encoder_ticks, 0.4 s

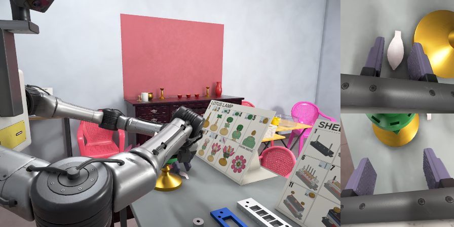R joints 74 32 -70 86 102 -73 130, 582 -69 917, -5 62 -79, 99 15 6, 74. L joints 66 32 -76 72 112 -49 123, 648 92 810, 16 -77 -62, -98 -21 1, 39. Torso joints 225. Base. Camera 443 -706 1178, 19 97 -17, 98 -19 0
2889,2408,1255,3031,3207,1220,3522,74,2801,2409,1187,2869,3322,1494,3452,39,225,0,0,2048

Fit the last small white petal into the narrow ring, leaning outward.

2889,2408,1255,3030,3207,1220,3521,74,2796,2389,1185,2851,3316,1502,3449,39,226,0,0,2048
